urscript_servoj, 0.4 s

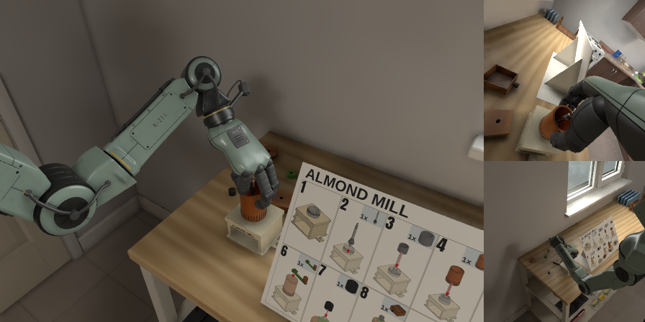R joints 16 26 87 -40 -112 81, 572 -267 143, 0 0 -100, -38 -92 0, 53, tips 21 18 149, 32 91 150, 8 91 150, -13 51 67. Torso joints 752. Camera 25 -589 727, 66 42 -62, 49 -87 -6
servoj([0.2725, 0.4496, 1.5163, -0.7010, -1.9537, 1.4127])
rq_move(137)
set_thumb([0.021, 0.018, 0.149])
set_index([0.032, 0.091, 0.150])
set_middle([0.008, 0.091, 0.150])
set_ring([-0.013, 0.051, 0.067])
set_torso([0.752])

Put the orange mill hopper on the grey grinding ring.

servoj([0.3080, 0.3157, 1.7258, -0.5961, -1.7208, 0.9761])
rq_move(120)
set_thumb([0.021, 0.015, 0.149])
set_index([0.032, 0.095, 0.150])
set_middle([0.008, 0.095, 0.150])
set_ring([-0.013, 0.051, 0.068])
